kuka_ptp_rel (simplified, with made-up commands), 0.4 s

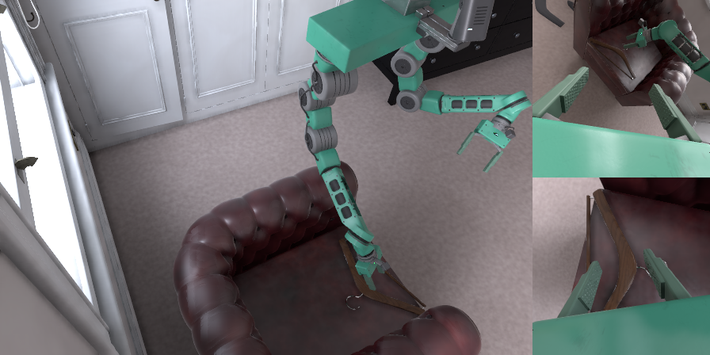R joints 14 -32 48 60 39 -62 151, 454 -274 125, 47 19 -86, 38 -93 0, 70. L joints 20 -20 31 110 120 -151 -163, 374 172 452, 17 -76 -62, -84 -44 30, 104. Torso joints 206. Base. Camera 739 -1055 1661, -47 37 -80, 57 82 4

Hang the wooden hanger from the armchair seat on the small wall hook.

R: PTP_REL {A1 -0.51, A2 2.87, A3 -1.85, A4 -2.92, A5 -0.67, A6 1.90, A7 -0.62}
L: PTP_REL {A1 0.01, A2 0.06, A3 0.03, A4 -0.06, A5 0.03, A6 -0.03, A7 0.03}
